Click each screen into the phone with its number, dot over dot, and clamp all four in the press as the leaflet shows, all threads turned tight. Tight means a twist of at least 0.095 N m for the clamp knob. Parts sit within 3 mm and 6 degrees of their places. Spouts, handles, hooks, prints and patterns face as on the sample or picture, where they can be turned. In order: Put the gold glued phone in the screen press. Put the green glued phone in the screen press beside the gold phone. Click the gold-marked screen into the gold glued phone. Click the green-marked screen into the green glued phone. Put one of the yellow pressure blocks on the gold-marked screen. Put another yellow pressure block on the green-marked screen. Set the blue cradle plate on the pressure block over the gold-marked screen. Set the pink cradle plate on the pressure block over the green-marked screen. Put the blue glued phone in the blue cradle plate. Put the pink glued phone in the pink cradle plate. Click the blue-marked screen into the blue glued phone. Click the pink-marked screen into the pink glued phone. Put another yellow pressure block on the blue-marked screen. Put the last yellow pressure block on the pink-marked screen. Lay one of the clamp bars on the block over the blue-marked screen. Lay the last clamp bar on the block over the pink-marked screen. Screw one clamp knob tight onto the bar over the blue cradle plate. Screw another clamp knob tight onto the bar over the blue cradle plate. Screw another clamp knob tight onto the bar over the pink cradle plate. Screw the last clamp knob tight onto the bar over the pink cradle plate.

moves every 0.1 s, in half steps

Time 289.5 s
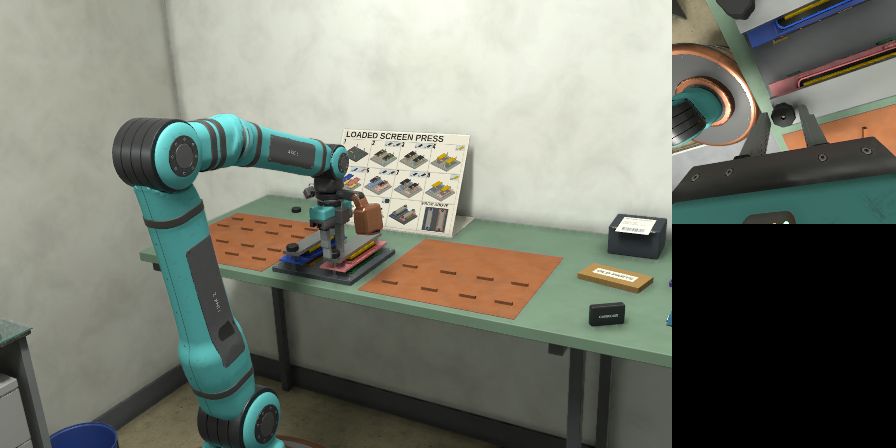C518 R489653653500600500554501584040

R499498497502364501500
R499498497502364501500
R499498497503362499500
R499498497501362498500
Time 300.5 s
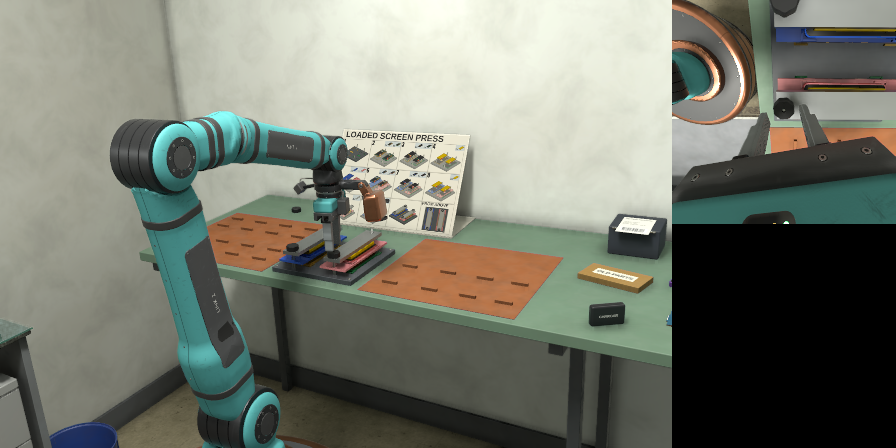C518 R489648653500600500524500597042

R499482504502418501500
R497466516500452500500
R489458545500470500500
R484460573500468500500
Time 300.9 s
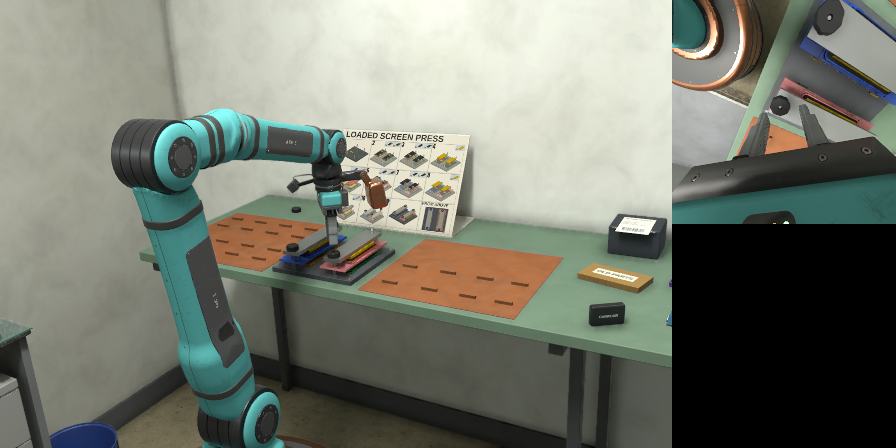C518 R488644655500600500484500599042

R480470597500462500500
R477478604500458500500
R474486605502456501500
R474492605502454501500
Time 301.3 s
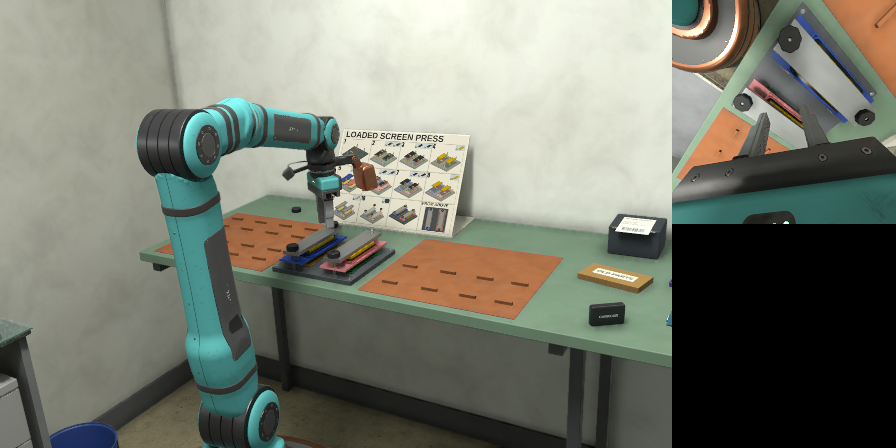C518 R485639673500600499460501592042

R476496606502454501500
R476498606500456500500
R476498606502456501500
R476498606502456501500
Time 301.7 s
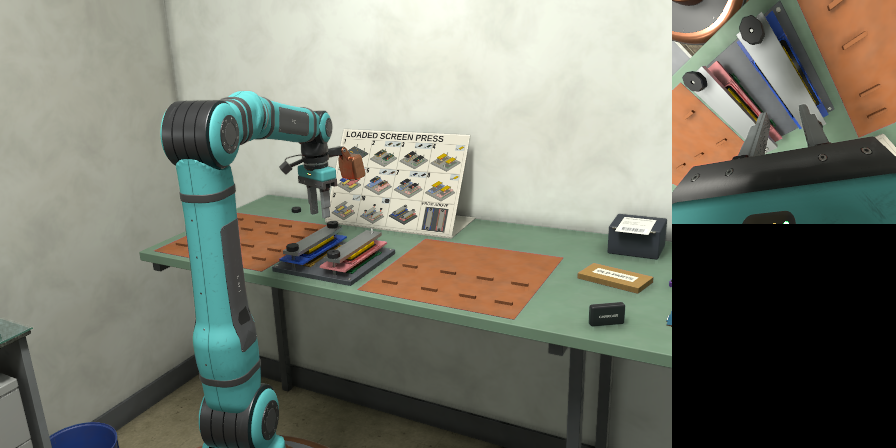C518 R480639692501600499437501577042

R476498606502456501500
R476498606500456500500
R476500606500456500500
R477500604501454503500
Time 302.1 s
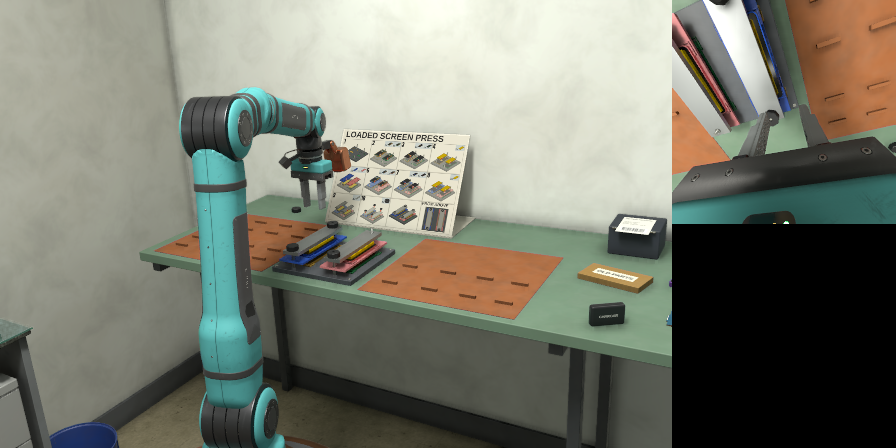C518 R476639711501600499418501557042

R476500606501454503500
R476498606502456501500
R476498606502456501500
R474498605502456501500
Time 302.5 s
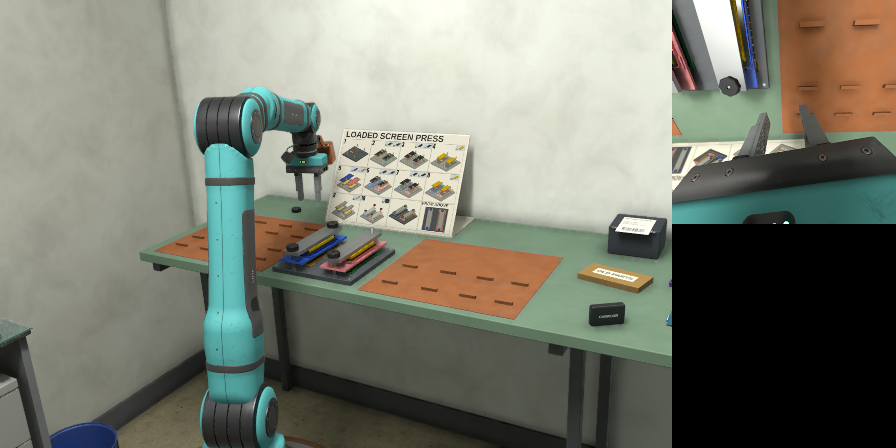C518 R472639730500600500405500532042

R477498604500454500500
R476498606500456500500
R476498606500456500500
R476498606502456501500
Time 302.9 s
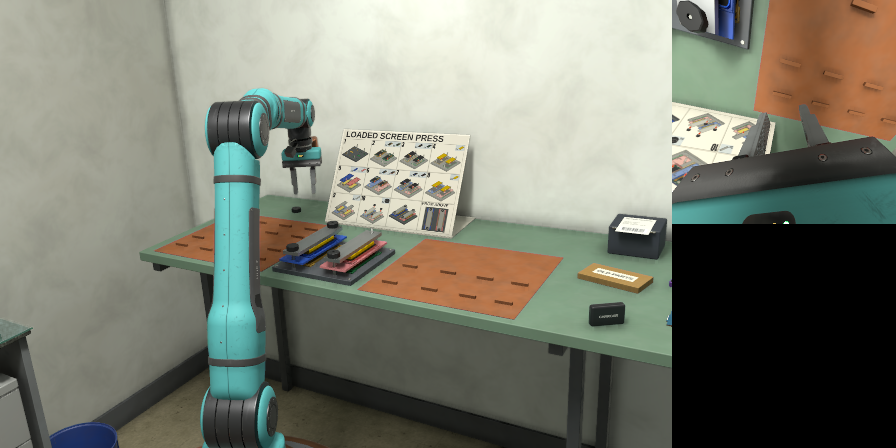C518 R468639749500600499400500505042

R476498606502454501500
R476500606502454501500
R479502605500456500500
R477506604500456500500
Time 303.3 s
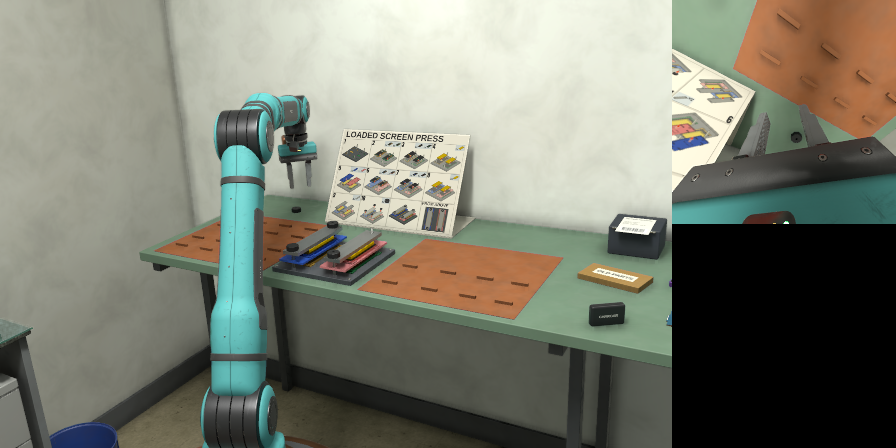C518 R464639768500600500403500477042

R477512604500456500500
R477520604502456501500
R479536598502458501500
R482550585502464501500
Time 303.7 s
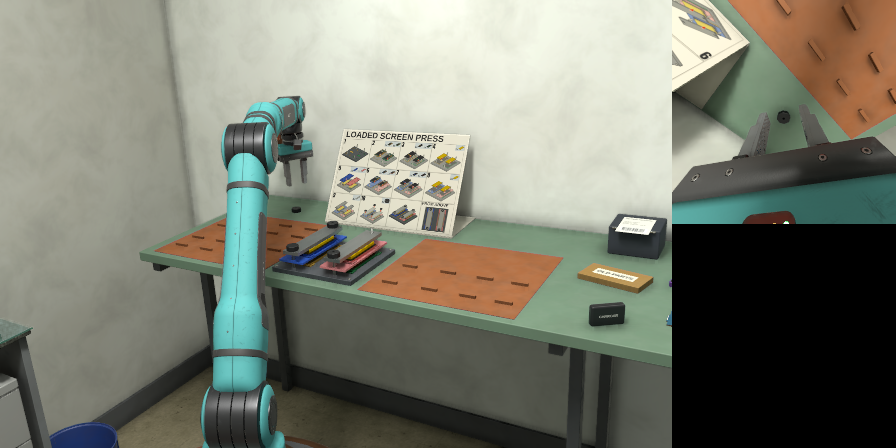C518 R460643787500600500412500452042

R487554557500476500500
R494548530500488500500
R499528508
hold
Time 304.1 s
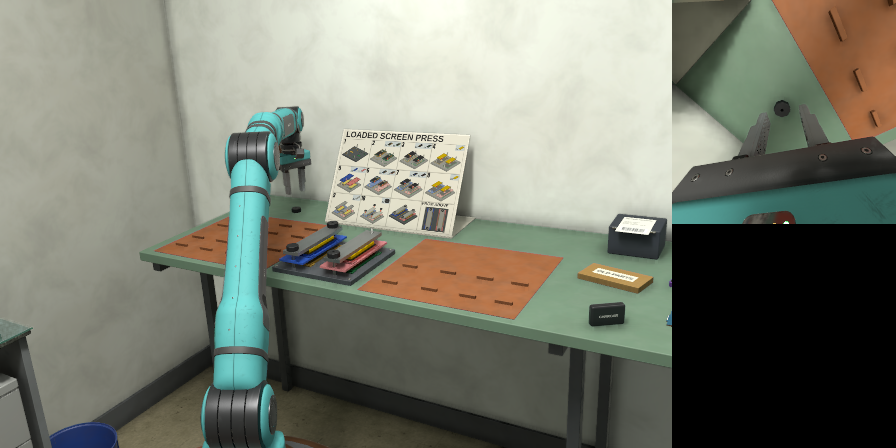C518 R458652795500600500418500443042

R501500498
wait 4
R503496499
hold
hold
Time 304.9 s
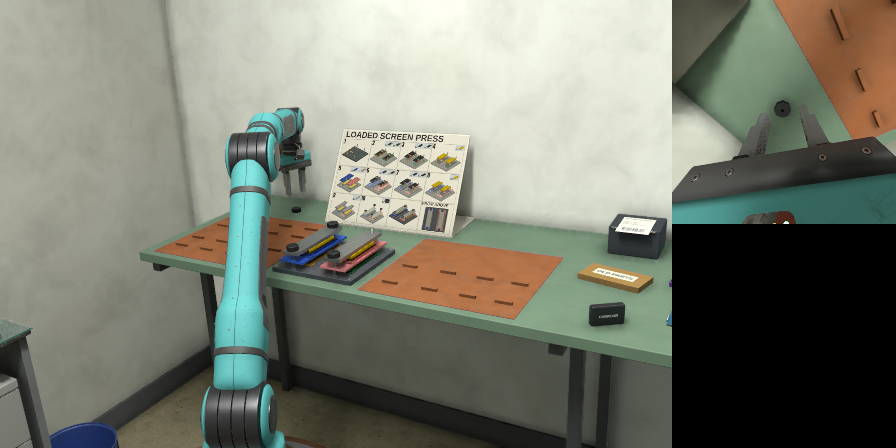C518 R458652795500600500418500443042

hold
R498512506500494500500
R497530516500488500500
R493548525500484500500
R495556528500484500500
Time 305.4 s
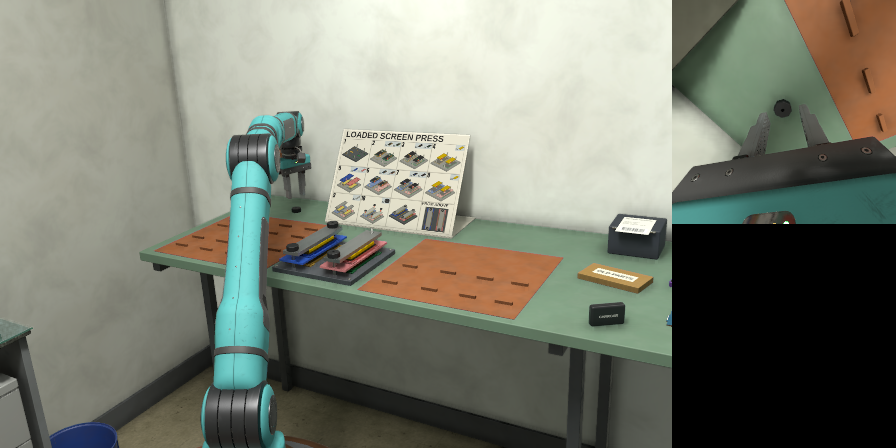C518 R458657797500600500421500438042

R495550520500488500500
R497542509
R499536502
R501530498502498501500
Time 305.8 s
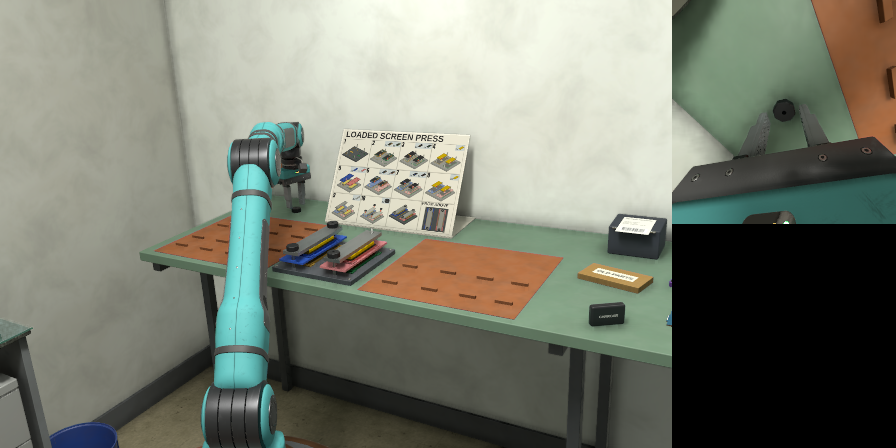C518 R457666800501600500425500434042

R501520498
R501506498
hold
hold
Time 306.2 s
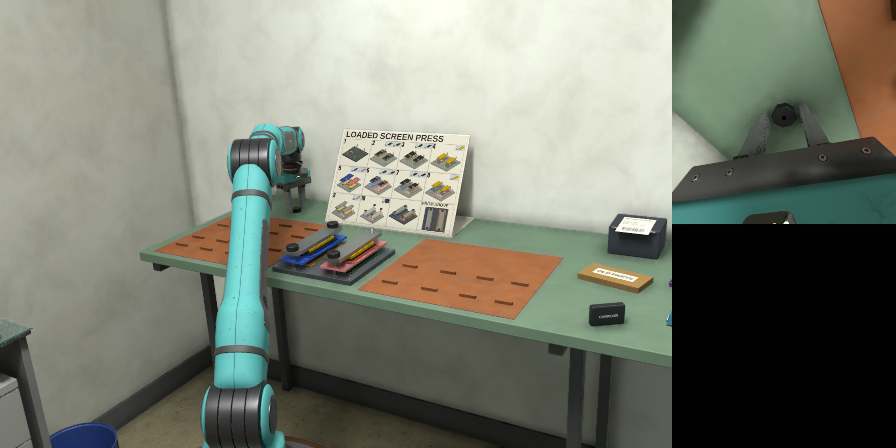C518 R457668800500600500425500434042

R501498498500500500484
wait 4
R501496498500500500495
hold
hold
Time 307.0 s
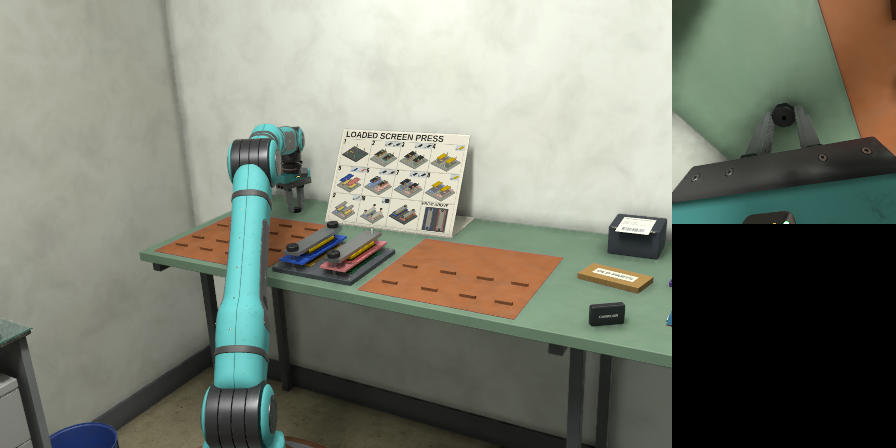C518 R457668800500600500425500434029

R501478496
R501454496
R506418489500496500500
R512396479500492500500
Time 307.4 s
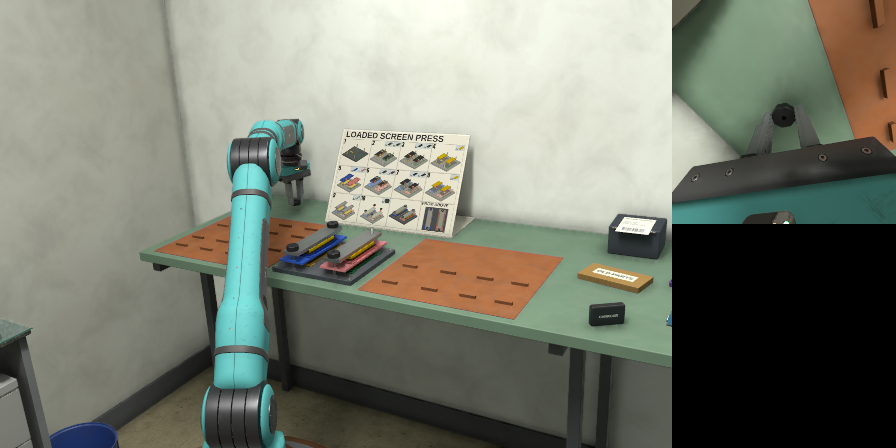C518 R457660799500600500426500433029

R523386457499482502500
R535392436499472502500
R546412416500462500500
R550436405500458500500
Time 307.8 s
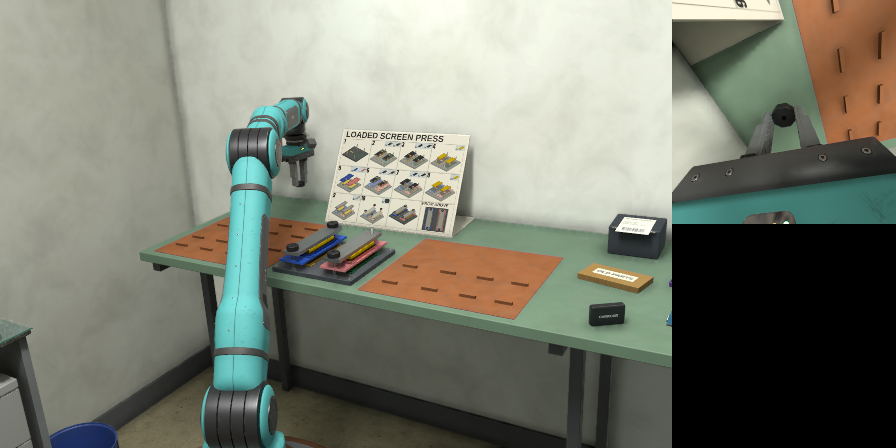C518 R463643788500600500439500421029

R553458400500456500500
R554474398500454500500
R554486398500454500500
R555492396498454499500
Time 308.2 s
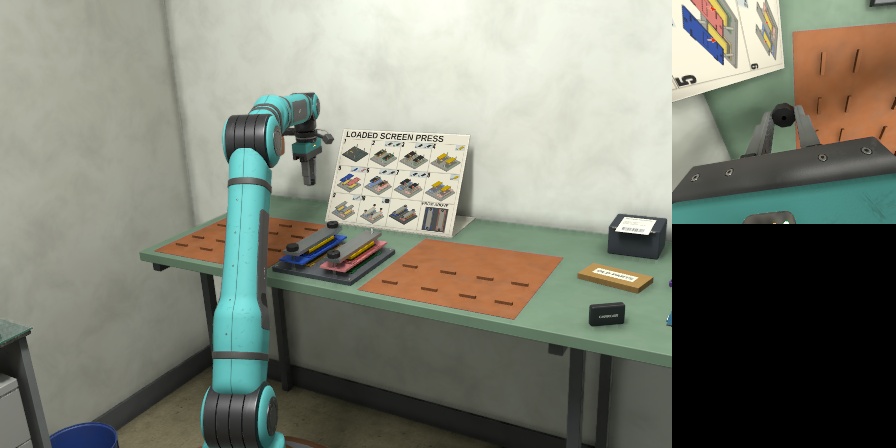C518 R473638771500600501463501407029

R555496396498454499500
R555498396498454499500
R554498398500454500500
R554498398500454500500
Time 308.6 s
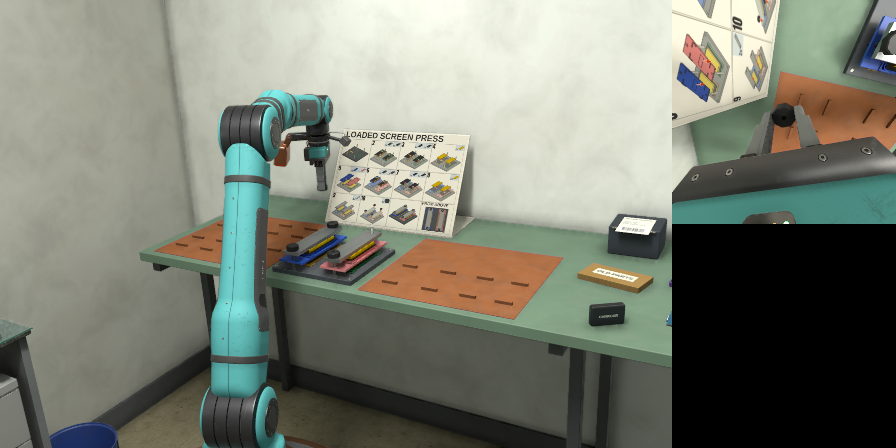C518 R482639753500600500491500400029

R554496398500454500500
R554496398498454499500
R552496397498454499500
R554498398498454499500
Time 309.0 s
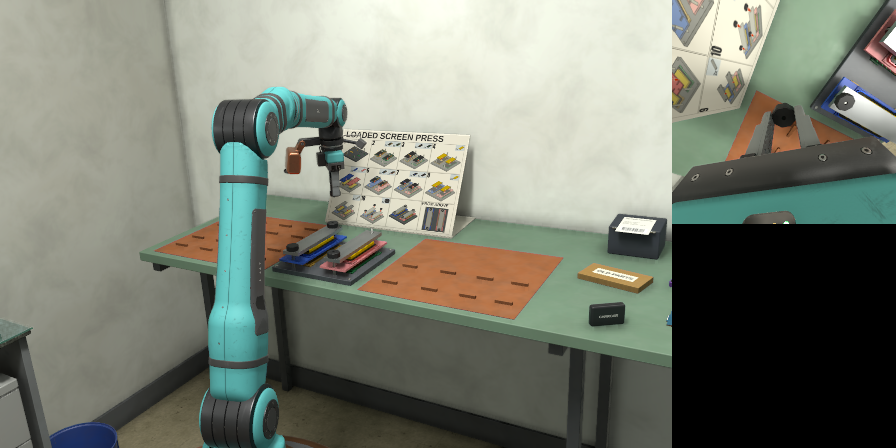C518 R492639735500600500520500402029

R554498398500456500500
R554498398500456500500
R552498397500454500500
R552500397499454497500
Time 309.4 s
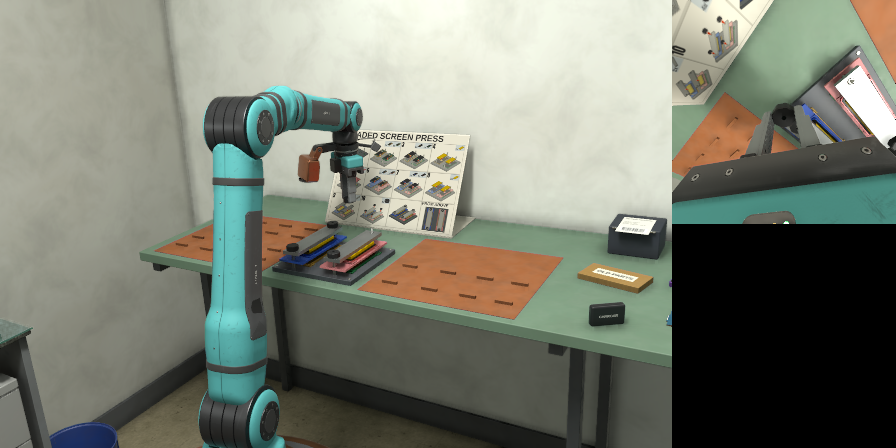C518 R502639717499600501546501411029

R552504397499454497500
R554510398499454497500
R551524401498456499500
R546534410498460499500
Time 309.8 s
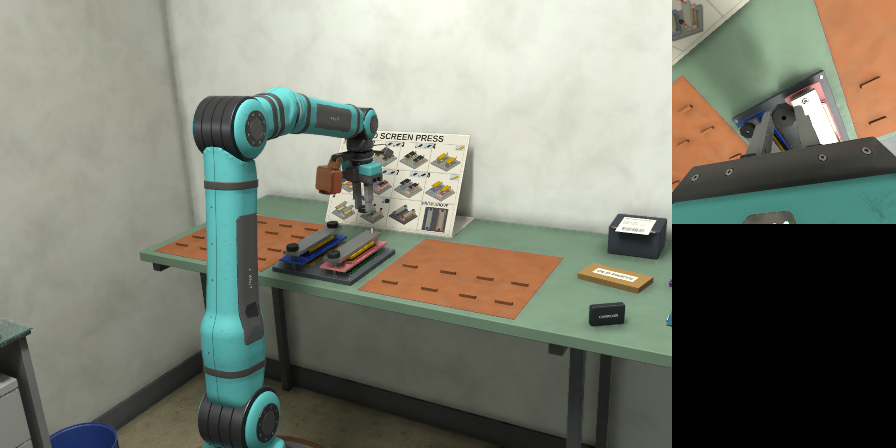C518 R511642700500600500569500428029

R533542435498472499500
R519542462500484500500
R508530484
R500514494500498500500
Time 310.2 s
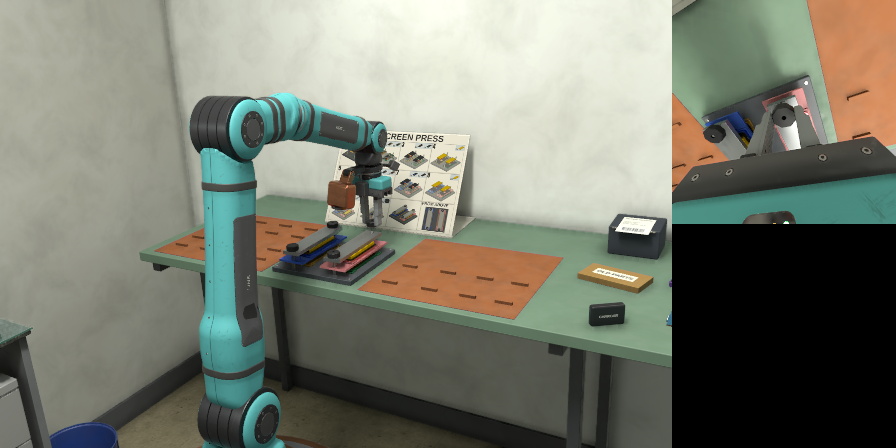C518 R515649693500600500576500435029

hold
hold
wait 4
R496498501
hold
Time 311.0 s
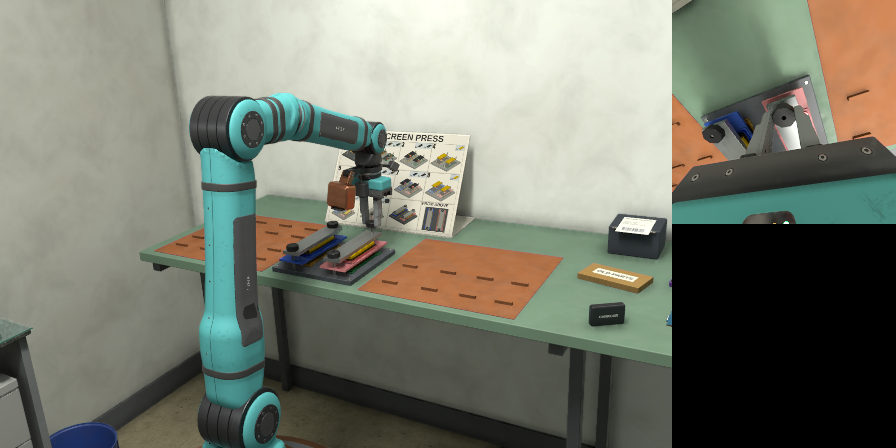C518 R514649693500600500576500435029

hold
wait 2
R498502499
R498508499
R498512499
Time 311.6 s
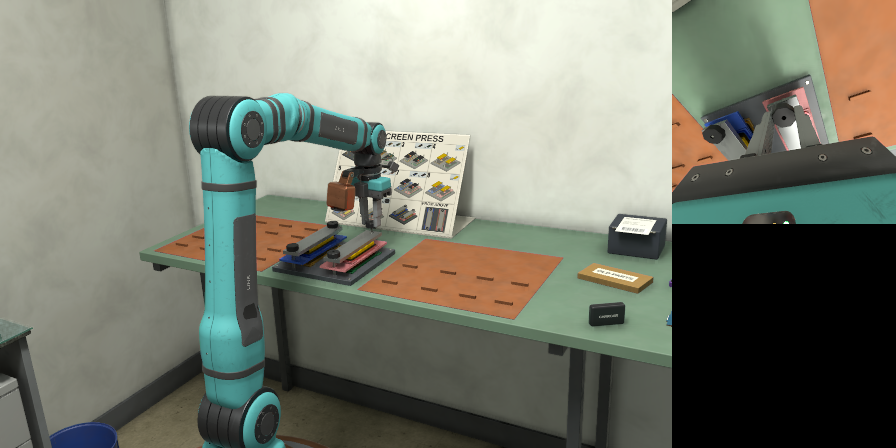C518 R514649693500600500576500435029

R499512497
R499512497
R499512497
hold
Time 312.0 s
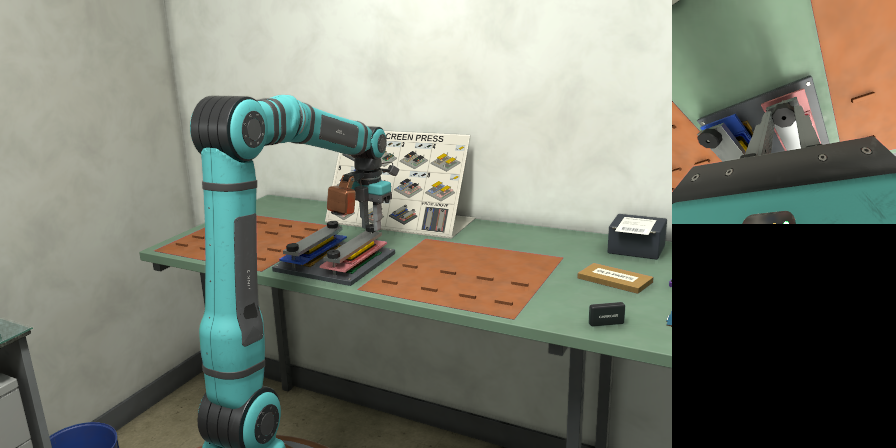C518 R514652693500600500576500435029

R498500499
hold
hold
R498500499500512500500
R498500499500530500500
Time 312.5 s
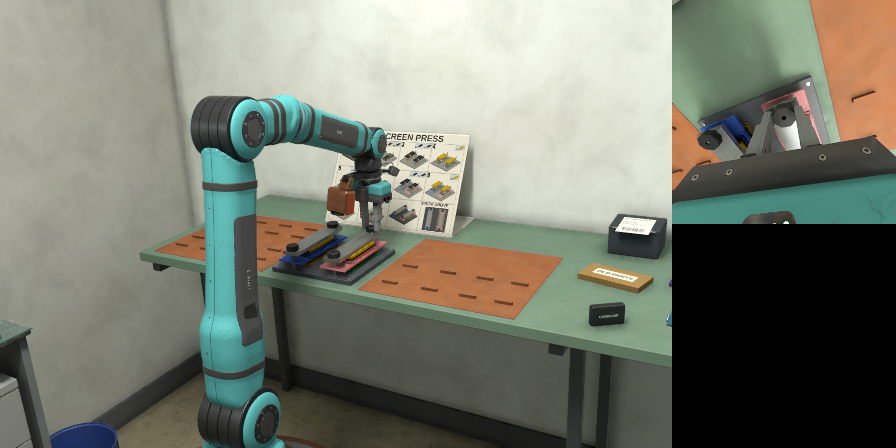C518 R514652693500600500574500432029

R498500499500568500500
R498500499500604500500
R498500499500628500500
R498500499500636500500
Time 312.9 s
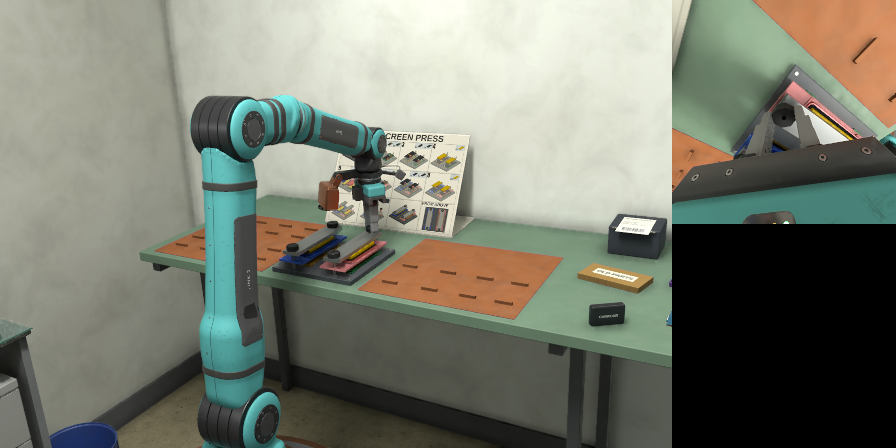C518 R514652693500600500521500402029

R498500499500638500500
R498498499500638500500
R498498499500638500500
R498498499500638500500
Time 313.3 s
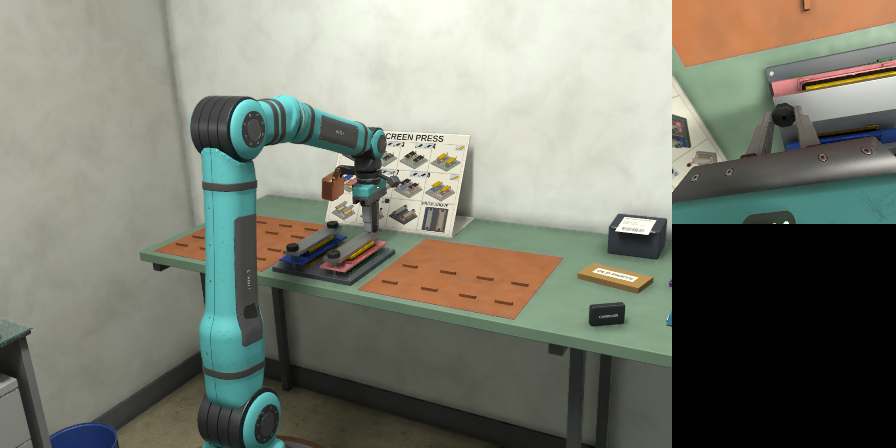C518 R514652693500600500441500419029

R498498499500638500500
R498498499500636500500
R498498499500636500500
R498498499500636500500
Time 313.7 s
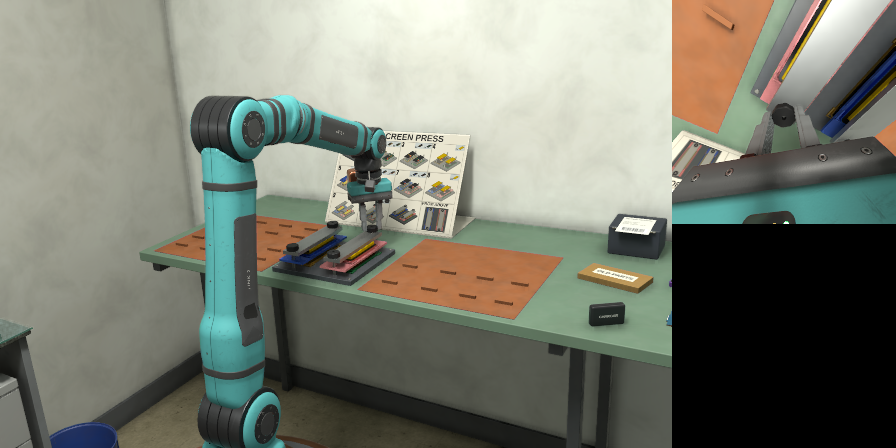C518 R514652693500600500401500489029

R498498499500638500500
R498498499500638500500
R498498499500638500500
R498498499500636500500
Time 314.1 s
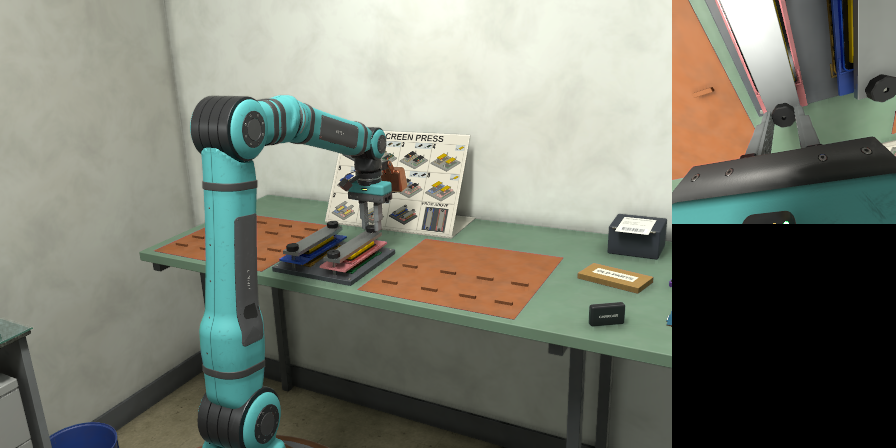C518 R514652693500600500426500567029

R498498499500636500500
R498498499500636500500
R498498499500636500500
R498498499500636500500
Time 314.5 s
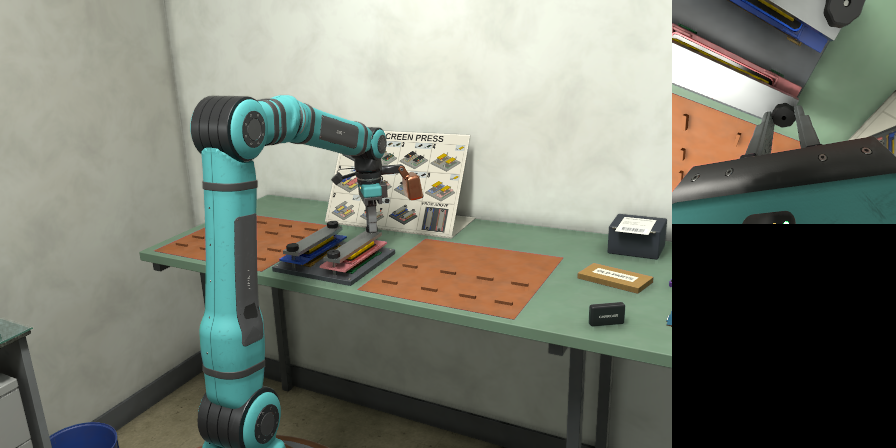C518 R514652693500600500499500600029

R498498499500636500500
R498498499500638500500
R498498499500638500500
R498498499500638500500
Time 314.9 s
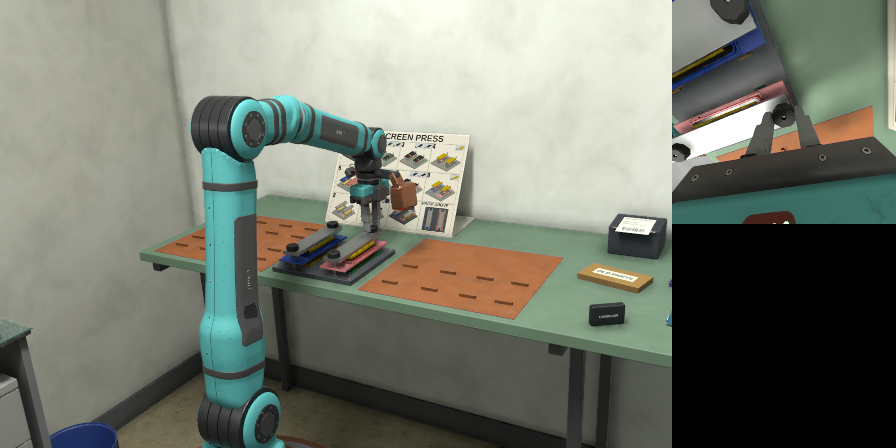C518 R514652693500600500574500567029

R498498499500636500500
R498498499500636500500
R498498499500636500500
R498498499500630500500
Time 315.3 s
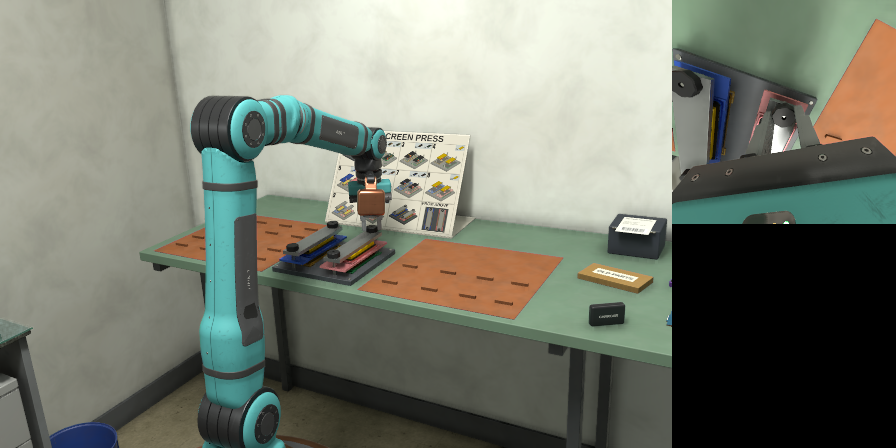C518 R514652693500600500600500490029

R498498499500590500500
R498498499500546500500
hold
hold
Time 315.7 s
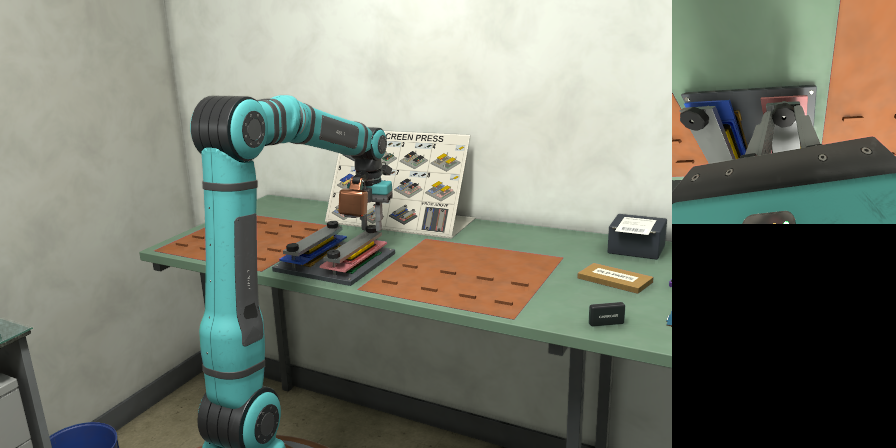C518 R514652693500600500592500461029

hold
R498498499500486500510
R498498499500468500500
R498498499500430500500
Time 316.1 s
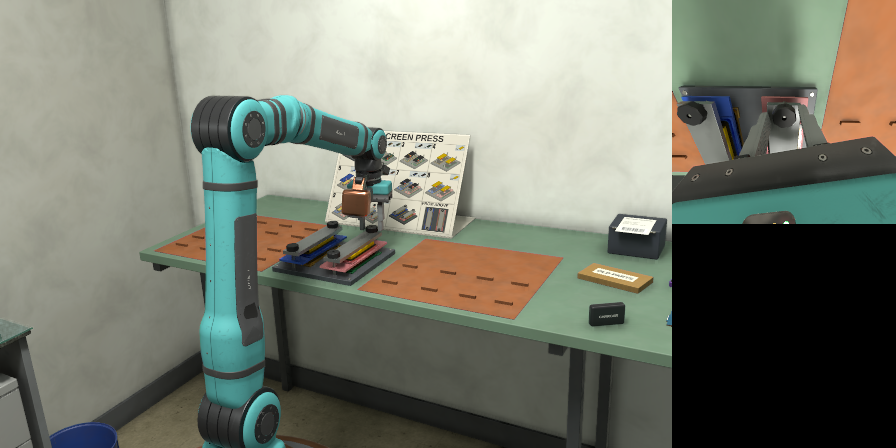C518 R514653693500600500596500472039

R499498497501396498500
R499498497501374498500
R499496497500366500500
R498496499500364500500
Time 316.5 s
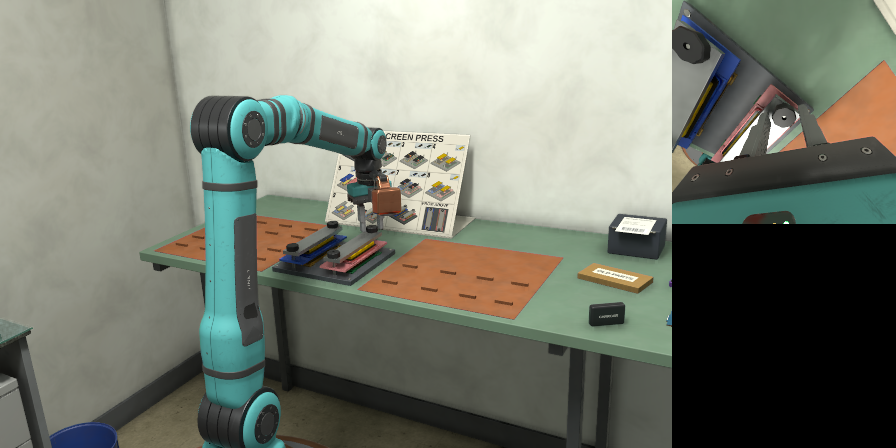C518 R514652693500600500589500545039

R498498499500362500500
R498498499500362500500
R499498497500362500500
R498496499500364500500
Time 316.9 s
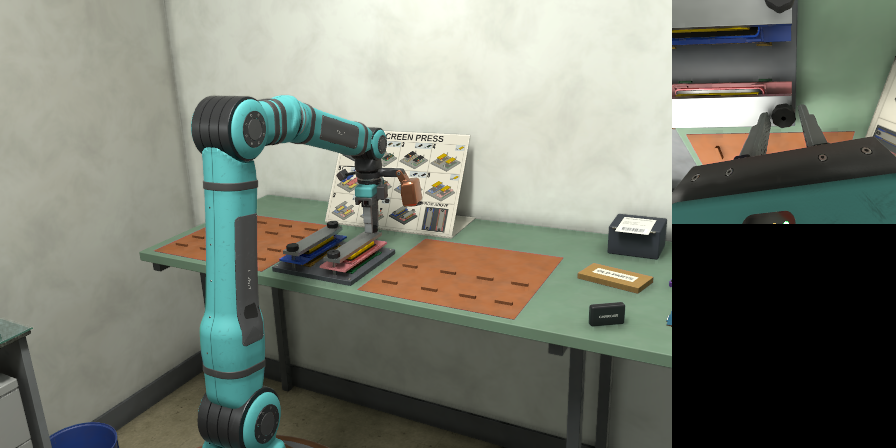C518 R514653693500600499526501597039

R499496497503364499500
R498496499503364499500
R499498497502364501500
R498498499500364500500
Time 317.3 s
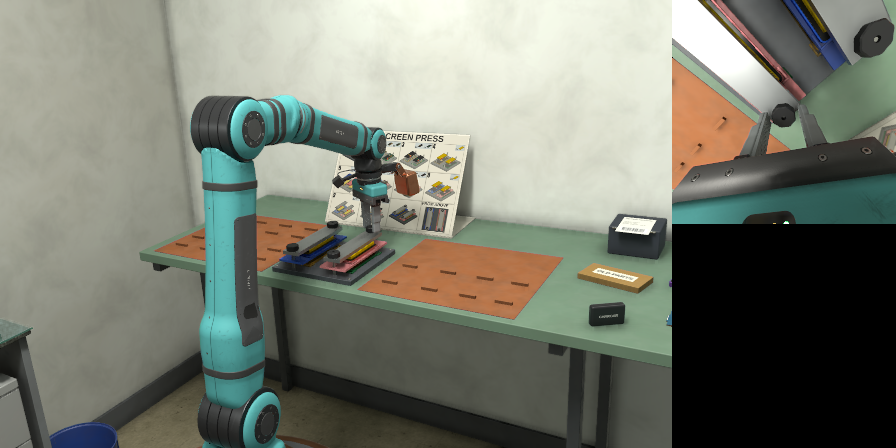C518 R514652693500600500446500584039

R498498499500364500500
R498498499500362500500
R499498497500362500500
R499498497500364500500
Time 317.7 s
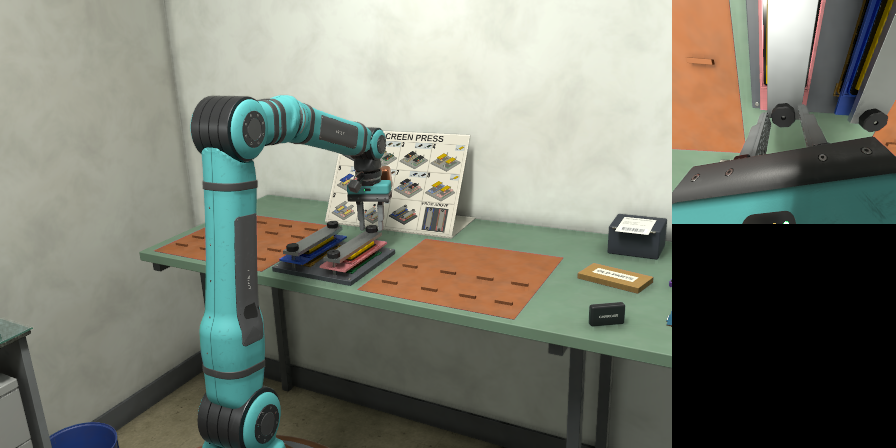C518 R514653693500600500401500516039

R499498497502364501500
R499496497501364503500
R499496497499364502500
R498498499500364500500
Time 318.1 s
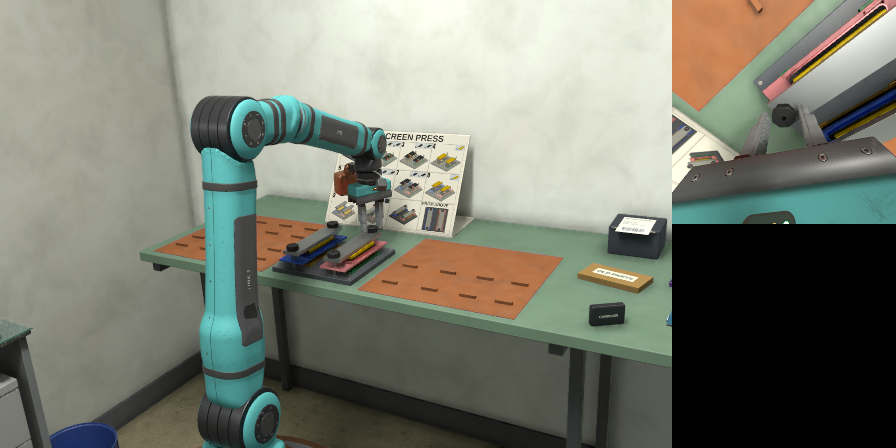C518 R514652693500600500422500438039

R498498499500362500500
R498498499500362500500
R498496499500364500500
R498498499500364500500
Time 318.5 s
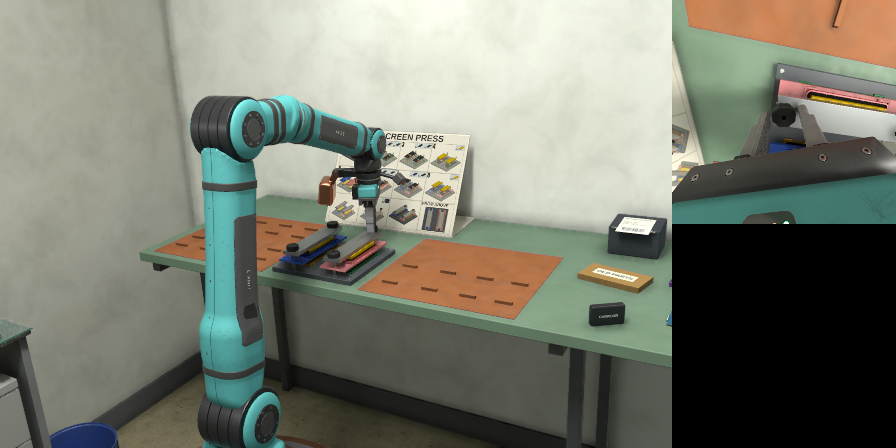C518 R514652693500600500494500400039

R498498499500364500500
R499498497500364500500
R501498498500370500500
R499498497498410499500
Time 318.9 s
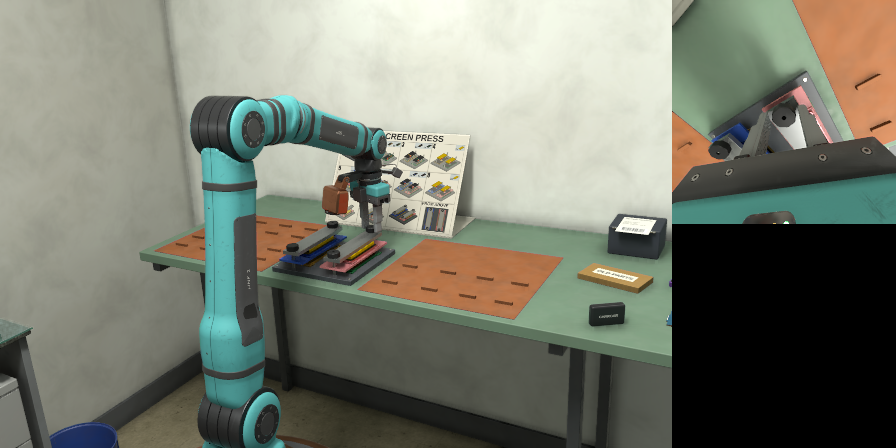C518 R514652693500600501568501427039

R498498499498454499500
hold
R498496499500498500486
hold
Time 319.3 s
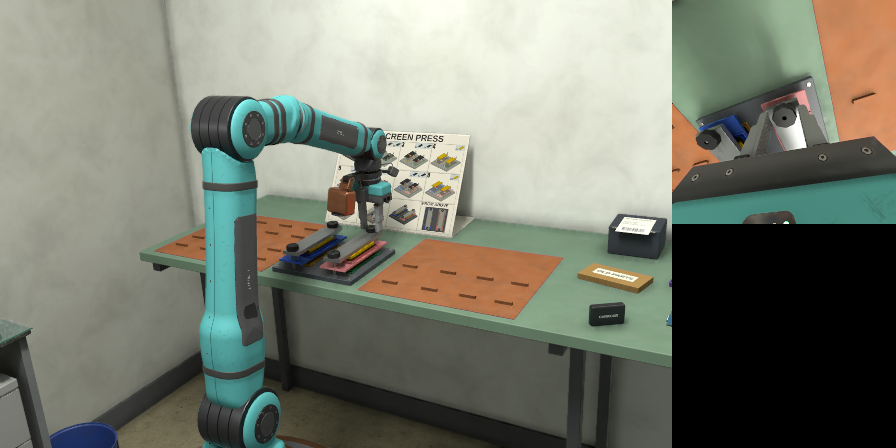C518 R514652693500600500576500435032

hold
hold
R498498499500508500500
R498498499500546500493
R498498499500592500500
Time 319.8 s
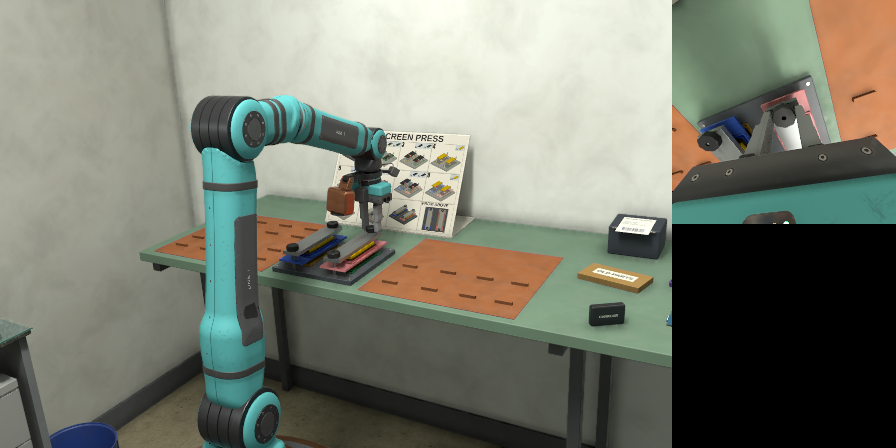C518 R514652693500600500571500430031

R498498499501624498504
R498498499500634500500
R498498499500636500500
R498498499500636500500
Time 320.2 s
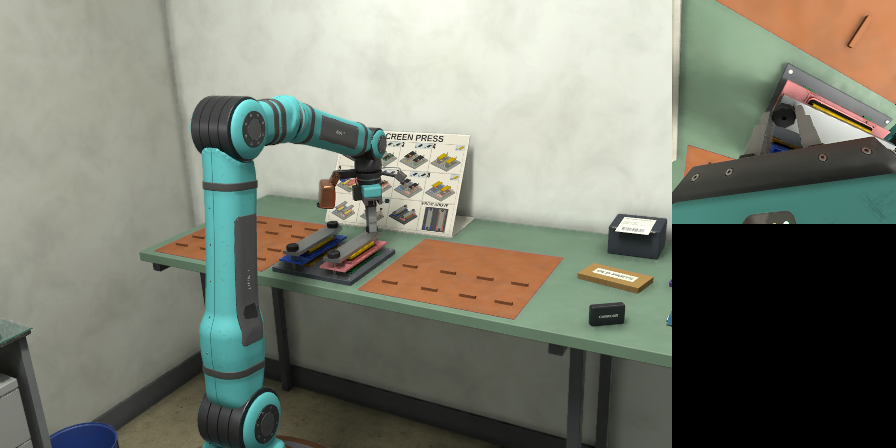C518 R514653693500600500501500400031

R498498499500636500500
R498498499500636500500
R498498499500636500500
R498498499500636500500
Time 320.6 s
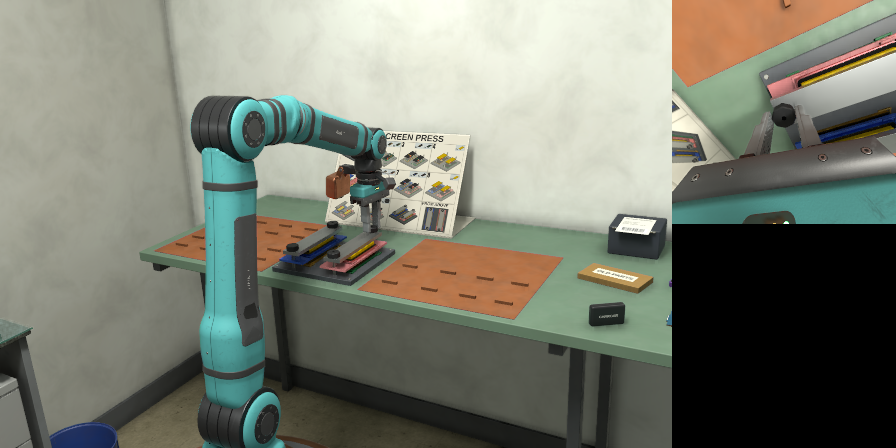C518 R514653693500600500427500432031

R498498499500636500500
R498498499500636500500
R498498499500636500500
R498498499500636500500
